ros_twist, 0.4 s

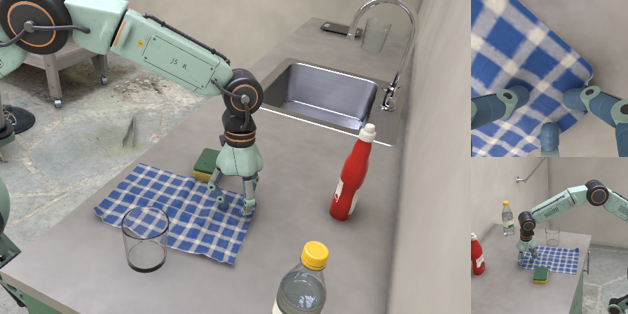R 574 241 928, 14 -8 -99, 96 26 11, 34, tips 0 -29 146, 20 11 145, -20 12 145. Camera 759 -344 1469, -28 78 -56, 91 40 11

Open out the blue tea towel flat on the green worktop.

twist: {linear: {x: 0.014, y: 0.004, z: 0.001}, angular: {x: 0.00, y: 0.02, z: -0.02}}
gripper: {position: 0.057}
thumb: {thumb_x: 0.000, thumb_y: -0.022, thumb_z: 0.002}
index: {index_x: 0.030, index_y: 0.019, index_z: 0.006}
middle: {middle_x: -0.030, middle_y: 0.016, middle_z: 0.006}
